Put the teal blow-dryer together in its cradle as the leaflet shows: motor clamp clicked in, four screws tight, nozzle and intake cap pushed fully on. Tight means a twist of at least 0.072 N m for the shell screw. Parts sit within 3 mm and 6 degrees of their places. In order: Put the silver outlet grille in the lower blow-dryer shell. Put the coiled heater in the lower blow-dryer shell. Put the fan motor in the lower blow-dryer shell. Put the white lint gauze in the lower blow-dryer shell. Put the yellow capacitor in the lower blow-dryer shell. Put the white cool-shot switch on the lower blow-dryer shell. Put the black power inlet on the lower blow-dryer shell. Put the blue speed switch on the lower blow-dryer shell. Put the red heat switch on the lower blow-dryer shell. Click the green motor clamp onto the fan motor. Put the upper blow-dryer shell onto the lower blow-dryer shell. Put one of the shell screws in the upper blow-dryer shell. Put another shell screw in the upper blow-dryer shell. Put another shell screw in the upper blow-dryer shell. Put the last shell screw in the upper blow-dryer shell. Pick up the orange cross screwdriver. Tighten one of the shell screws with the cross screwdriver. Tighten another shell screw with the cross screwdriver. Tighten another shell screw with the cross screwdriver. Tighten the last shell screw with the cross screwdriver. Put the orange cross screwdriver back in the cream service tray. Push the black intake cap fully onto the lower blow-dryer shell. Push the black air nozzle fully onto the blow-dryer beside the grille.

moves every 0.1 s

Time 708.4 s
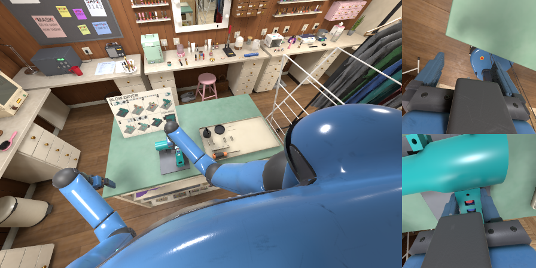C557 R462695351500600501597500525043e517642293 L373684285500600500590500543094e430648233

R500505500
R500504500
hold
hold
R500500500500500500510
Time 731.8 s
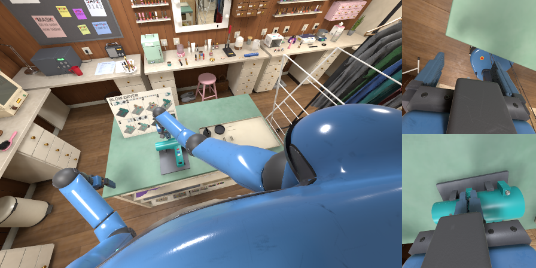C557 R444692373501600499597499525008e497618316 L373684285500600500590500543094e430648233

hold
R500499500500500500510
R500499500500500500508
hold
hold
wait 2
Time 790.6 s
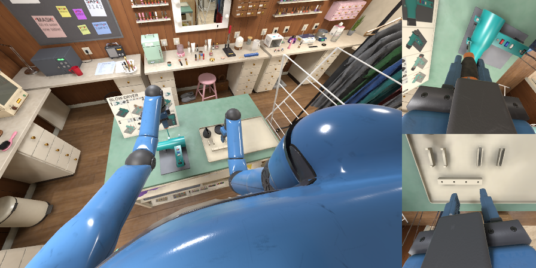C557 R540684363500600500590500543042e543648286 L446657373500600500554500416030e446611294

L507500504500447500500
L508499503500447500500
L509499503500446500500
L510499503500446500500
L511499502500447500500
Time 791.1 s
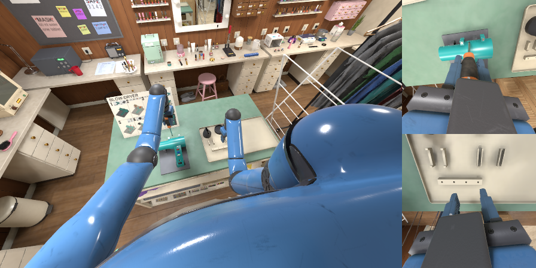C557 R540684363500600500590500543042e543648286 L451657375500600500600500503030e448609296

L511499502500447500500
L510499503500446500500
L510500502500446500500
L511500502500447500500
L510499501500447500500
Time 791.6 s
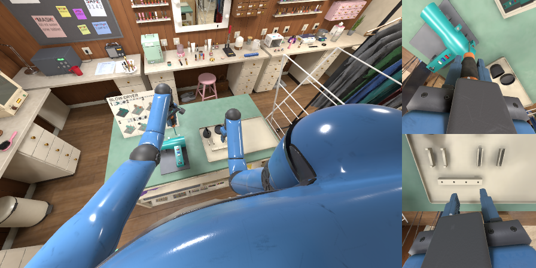C557 R540684363500600500590500543042e543648286 L457658376500600500549500587030e451606297

L509499501500447500500
L507499500500447500500
L506499500500446500500
L505500500500446501500
L504499499500447501500
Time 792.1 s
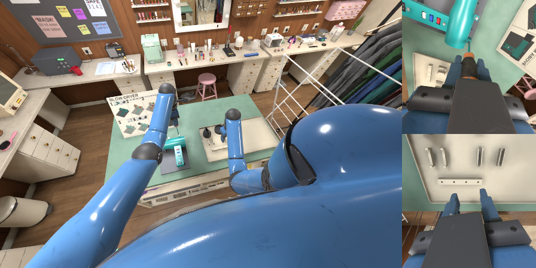C557 R540684363500600500590500543042e543648286 L461657377500600500450500587030e453605297

L502499499500447500500
L501500499500450500500
L500499499500469500500
hold
L500500500
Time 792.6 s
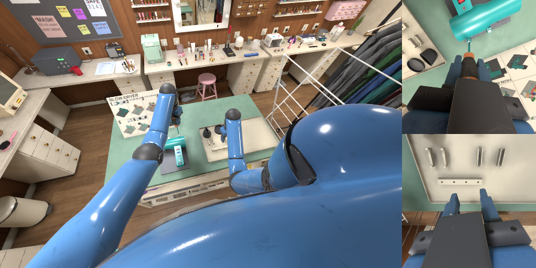C557 R540684363500600500590500543042e543648286 L462657376500600500407500536030e454606297

L500500500500500500500
hold
hold
L501500499
L501502499
L501504500
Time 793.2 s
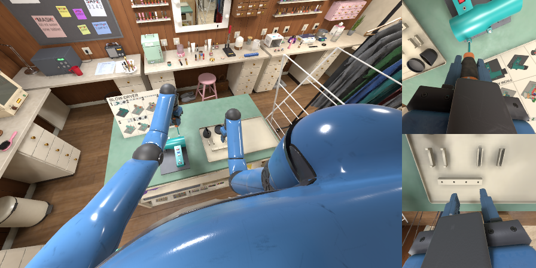C557 R540684363500600500590500543042e543648286 L462658376500600500407500536030e454606297

L500504500500503500500
L499503499500522500500
L499502499500543500500
L499502500500552500500
L498502501500554500500
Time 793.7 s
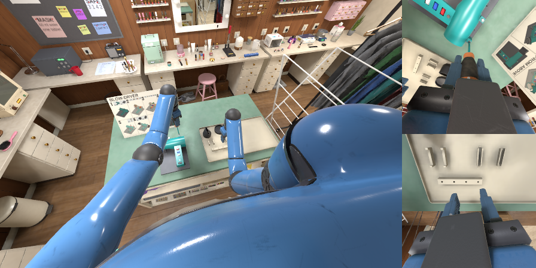C557 R540684363500600500590500543042e543648287 L461659377500600501447499585030e454606297

L498502501499554500500
L499502501499554500500
L500502501500554500500
L500501501500554500500
L500501501500554500500
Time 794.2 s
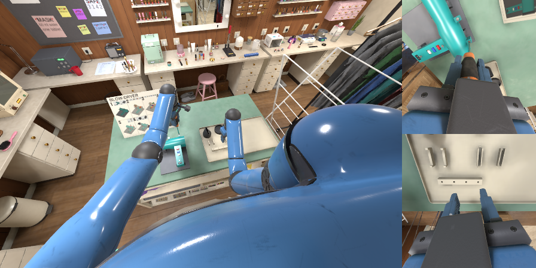C557 R540684363500600500590500543042e543648286 L461659378500600500546500589030e453604298

L500501501500553500500
L501501501500553500500
L501501501500553500500
L501502501500553500500
L501501500500553500500
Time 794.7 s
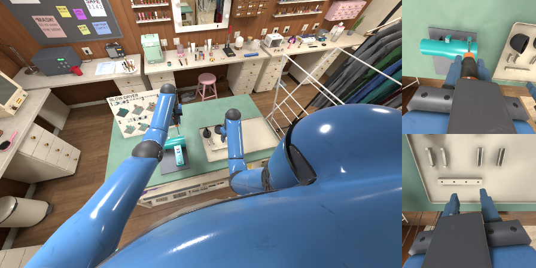C557 R540684363500600500590500543042e543648287 L462659378499600500600500497030e454603299

L502501500500553500500
L502502500500553500500
L501501500500553499500
L501501499500553499500
L501501499500554499500
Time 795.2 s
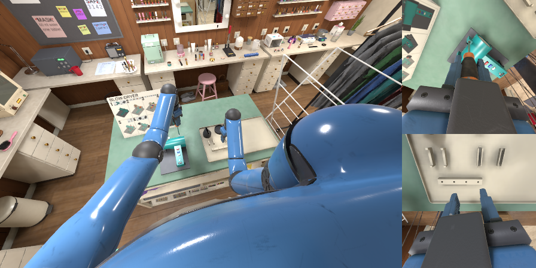C557 R540684363500600500590500543042e543648287 L462659378500600500558500419030e454604298

L502502499500554500500
L501502499500553500500
L501502498500553499500
L500502498500553499500
L500502498500553500500
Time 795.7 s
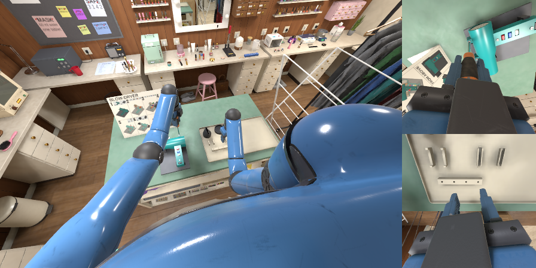C557 R540684363500600500590500543042e543648287 L463659377499600500460500408030e454605298

L500502498500553500500
L500502498500553499500
L499502498499554499500
L499502499499550500500
L499502499500530500500
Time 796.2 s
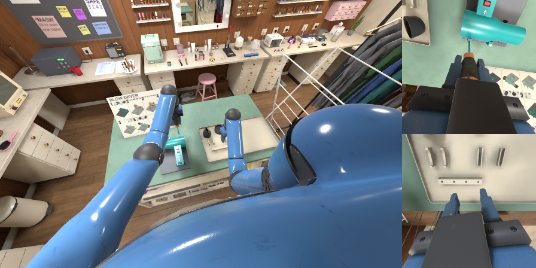C557 R540684363500600500590500543042e543648287 L462659377499600501402499480030e454606297

L500502499500510500500
hold
hold
L500499500499496499500
L500497500499489499500
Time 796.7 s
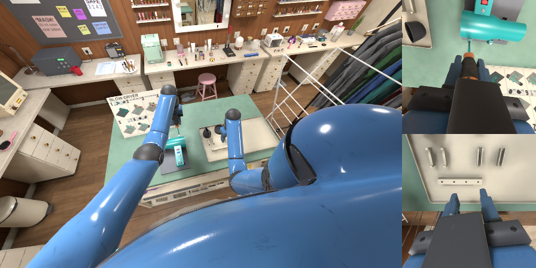C557 R540684363500600500590500543042e543648286 L462659377500600500402500479030e454606297

L500497500500472500500
L501497500500454500500
L501498500500447500500
L501499501500446500500
L501499502500445500500
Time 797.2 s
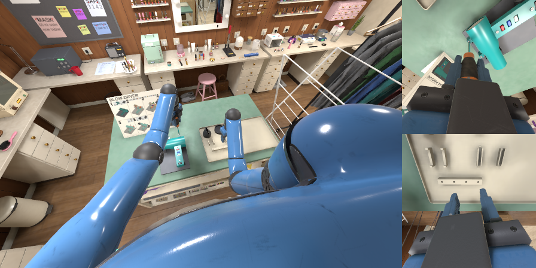C557 R540684363500600500590500543042e543648287 L463658377500600500455500411030e454605298

L500499502500445500500
L500500501500445500500
L499500501500445500500
L499499501500446500500
L499499501500445500500
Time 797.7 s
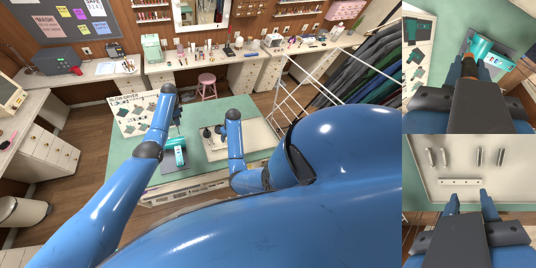C557 R540684363500600500590500543042e543648286 L462658378500600500556500417030e454604298

L499499500500445500500
L499499500500445500500
L498500500500445500500
L498500500500445500500
L499499499500445500500
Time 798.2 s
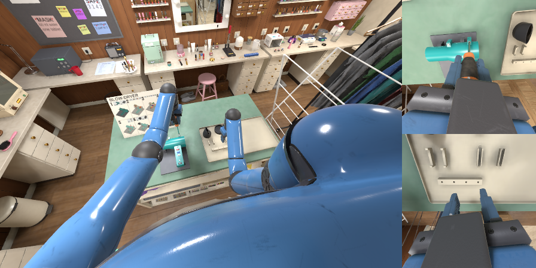C557 R540684363500600500590500543042e543648286 L462658378500600500600500508030e454604298

L499499499500446500500
L499500499500446500500
L499500498500445500500
L499499498500445500500
L500499498500445500500
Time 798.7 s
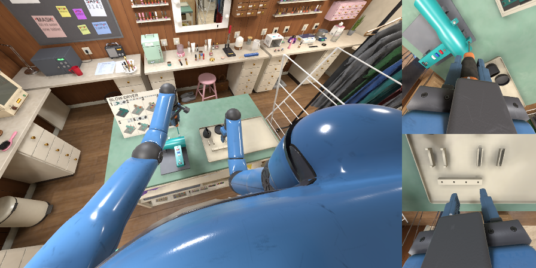C557 R540684363500600500590500543042e543648286 L461658377500600500542500591030e454605298

L500500498500445500500
L500500498500447500500
L500502499500452500500
L501504499500464500500
L500503500501501500500
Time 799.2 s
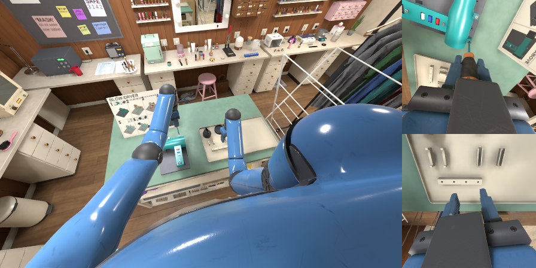C557 R540684363500600500590500543042e543648286 L461659377500600500464500593030e453605298

L499502500500537501500
L499501501500551501500
L499501501500554500500
L500501501500555500500
L500501501500554501500
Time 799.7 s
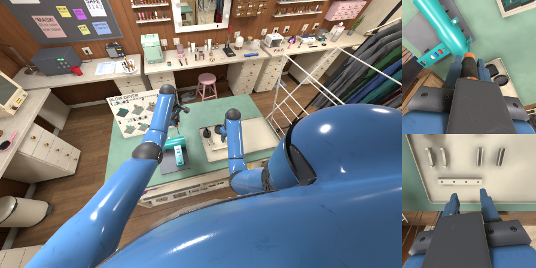C557 R540684363500600500590500543042e543648286 L461659378500600500566500575030e454605298

L501501501500554501500
L501501501500554500500
L501501501500554500500
L501501501500554500500
L501501501500555500500
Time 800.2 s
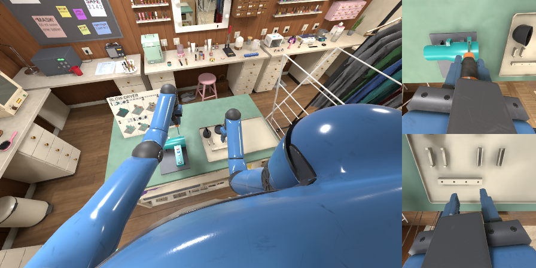C557 R540684363500600500590500543042e543648287 L462659378500600500600500491030e454604298

L501501500500555500500
L502501500500554500500
L502501499500554500500
L502501499500554500500
L501501499500554499500
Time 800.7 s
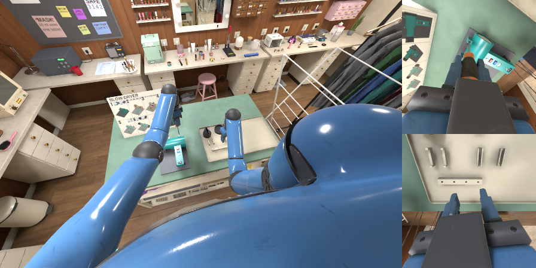C557 R540684363500600500590500543042e543648287 L463659378499600500542500409030e454604298

L501501499500554499500
L501501498500554500500
L501501498500554500500
L500502499500554499500
L500502499500554499500
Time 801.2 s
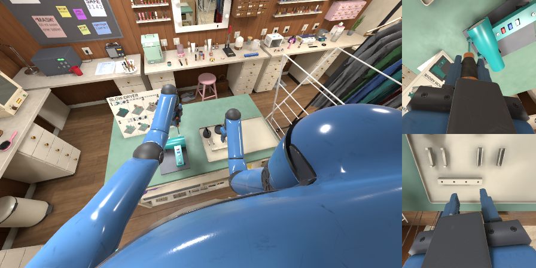C557 R540684363500600500590500543042e543648287 L463659377500600500443500418030e454605298

L499501498500554500500
L499501498500555500500
L499502499500551500500
L499502499500531500500
hold
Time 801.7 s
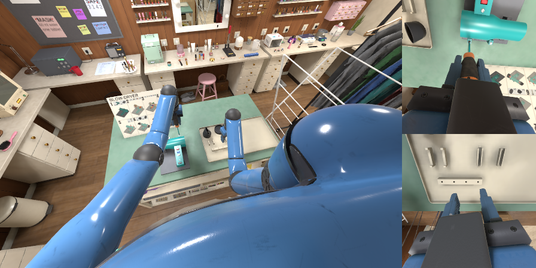C557 R540684363500600500590500543042e543648287 L462659377499600501401500484030e454606297

hold
hold
L500499500499496500500
L500496500499490500500
L500496500500472500500
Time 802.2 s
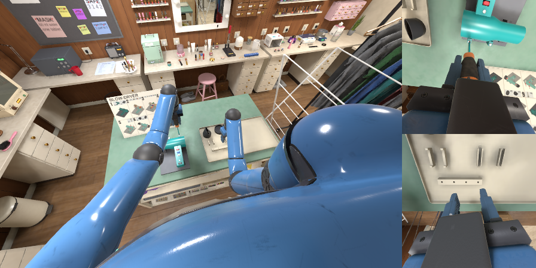C557 R540684363500600500590500543042e543648286 L462658376500600500404500471030e454606297

L501497500500454500500
L501499500500446500500
L501499501500445500500
L501499502500445500500
L500499502500446500500
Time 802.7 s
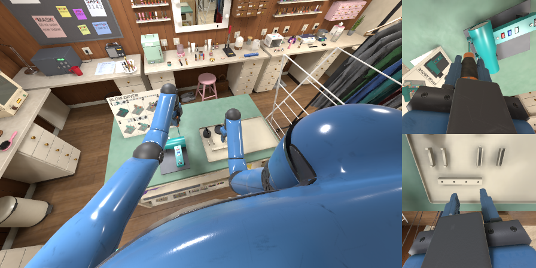C557 R540684363500600500590500543042e543648286 L463658377500600500475500403030e454605298

L500500501500446500500
L500500501500445500500
L499499501500445500500
L499499501500445500500
L499499500500445500500
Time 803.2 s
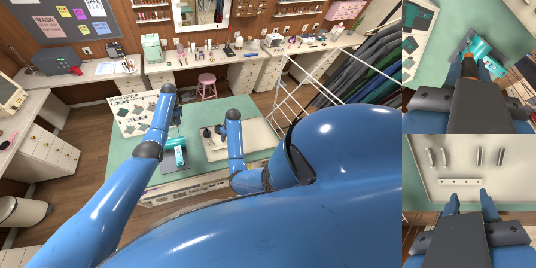C557 R540684363500600500590500543042e543648286 L462658378500600500579500439030e454604298

L499499500500445500500
L498500500500445500500
L498499500500445500500
L498499499500445500500
L499499499500446500500
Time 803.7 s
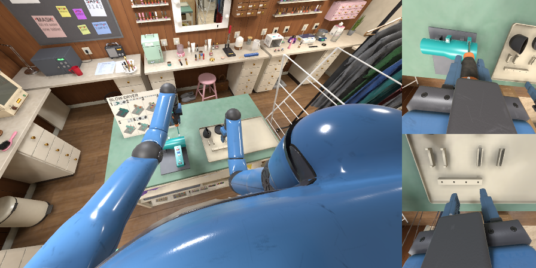C557 R540684363500600500590500543042e543648286 L461658378500600500596500529030e454604298

L499500498500446500500
L499500498500445500500
L499500498500445500500
L500499498500445500500
L500499498500445500500
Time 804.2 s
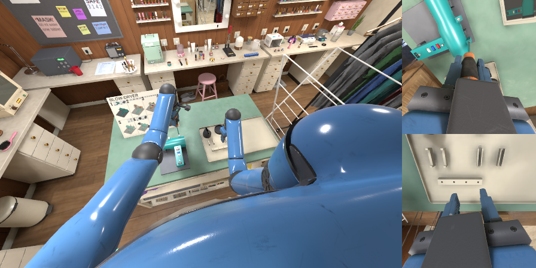C557 R540684363500600500590500543042e543648286 L461658377500600500522500598030e454605297

L501500499500446500500
L501502499500452500500
L501503499500465500500
L500503500500501500500
L499501501500536500500
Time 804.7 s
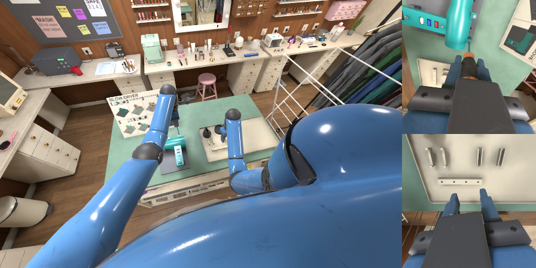C557 R540684363500600500590500543042e543648287 L461659377500600500479500598030e453605298

L499501501500551500500
L499501501501554500500
L499501501501554500500
L500501501500554501500
L501501501500554501500
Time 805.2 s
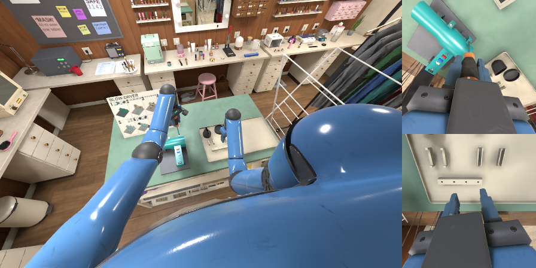C557 R540684363500600500590500543042e543648286 L461659378500600500573500568030e453605298

L501501501500554501500
L501501501500554500500
L501501501500555500500
L501501501500554500500
L501501500500554500500
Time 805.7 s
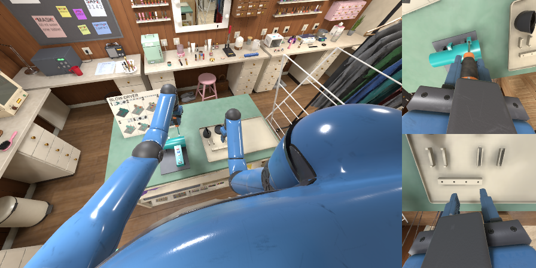C557 R540684363500600500590500543042e543648287 L462659378500600500596500471030e454604299

L501500500500554500500
L502500499500554500500
L502501499500554500500
L501501499500554500500
L501501499500554500500
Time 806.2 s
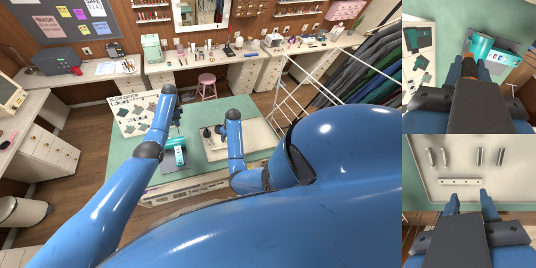C557 R540684363500600500590500543042e543648287 L463659378499600500523500403030e454604298

L501501499500554500500
L500501498500555499500
L500501498500555499500
L500501499500554500500
L500501499500554500500
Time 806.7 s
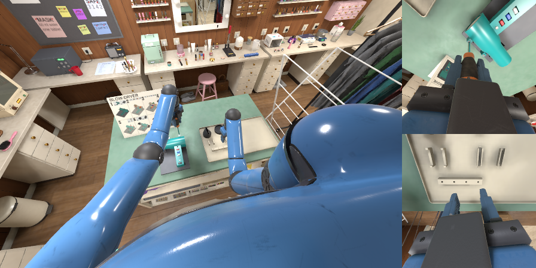C557 R540684363500600500590500543042e543648287 L463659377499600500427499431030e455605298

L499501499500554499500
L499501499500550499500
L499501499500531500500
L500501499500511500500
hold
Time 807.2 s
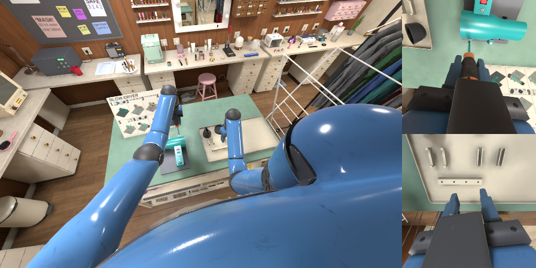C557 R540684363500600500590500543042e543648287 L462659377499600500401499484030e454606297

hold
L500499500500496500500
L500496500500489500500
L500496500500471500500
L501497501500454500500
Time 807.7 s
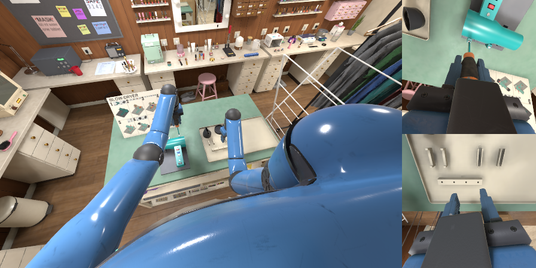C557 R540684363500600500590500543042e543648286 L462658376499600500411499454030e454606297

L501499501500447500500
L501499501500446500500
L501499501500445500500
L500499501500445500500
L500500501500445500500
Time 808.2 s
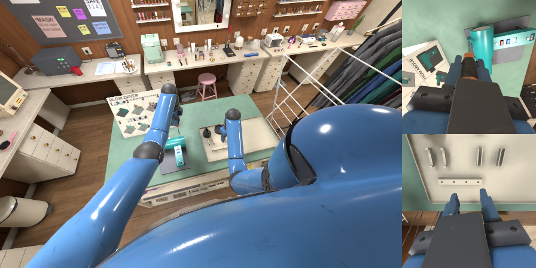C557 R540684363500600500590500543042e543648286 L463658377500600500496500400030e454604298

L499500501500445500500
L499499501500445500500
L499499501500445500500
L499499500500446500500
L498499500500446500500
